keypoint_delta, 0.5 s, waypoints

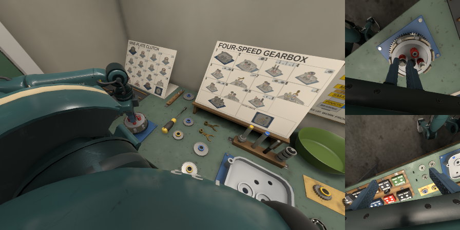R 438 134 -279, 0 100 0, -72 0 69, 110. L -181 388 353, 0 100 0, -16 0 99, 16. Base. Head 44 46. Camera 486, 0 72 69, 100 0 0

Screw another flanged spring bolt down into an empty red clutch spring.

R500500500 L500500500503500484499500516 B500500500
